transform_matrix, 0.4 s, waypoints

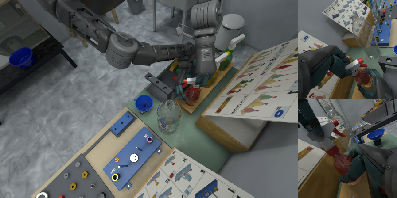R 597 -65 83, 89 -18 -42, -20 -98 0, 62, tips 16 8 124, 21 85 126, 3 85 126, -13 84 122. L 598 -70 219, 8 0 -100, -73 68 -6, 14, tips 15 -30 125, 24 -58 126, 7 -59 125, -10 -43 56. Base. Camera 693 -392 710, -34 24 -91, 73 68 -9
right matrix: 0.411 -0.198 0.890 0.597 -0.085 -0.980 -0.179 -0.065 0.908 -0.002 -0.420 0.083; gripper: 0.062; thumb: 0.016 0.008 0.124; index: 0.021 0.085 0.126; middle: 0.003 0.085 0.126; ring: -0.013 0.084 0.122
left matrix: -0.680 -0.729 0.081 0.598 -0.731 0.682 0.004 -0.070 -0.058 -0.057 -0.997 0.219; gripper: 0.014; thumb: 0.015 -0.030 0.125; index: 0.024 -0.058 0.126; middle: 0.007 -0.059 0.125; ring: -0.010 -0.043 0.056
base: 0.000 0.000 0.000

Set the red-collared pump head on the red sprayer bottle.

right matrix: 0.412 -0.197 0.890 0.597 -0.084 -0.980 -0.178 -0.065 0.907 -0.001 -0.420 0.083; gripper: 0.047; thumb: 0.017 0.032 0.122; index: 0.020 0.070 0.124; middle: 0.004 0.077 0.125; ring: -0.013 0.080 0.122
left matrix: -0.678 -0.708 0.195 0.616 -0.734 0.666 -0.133 -0.096 -0.036 -0.234 -0.972 0.247; gripper: 0.046; thumb: 0.015 -0.016 0.124; index: 0.024 -0.077 0.125; middle: 0.007 -0.076 0.125; ring: -0.010 -0.042 0.062
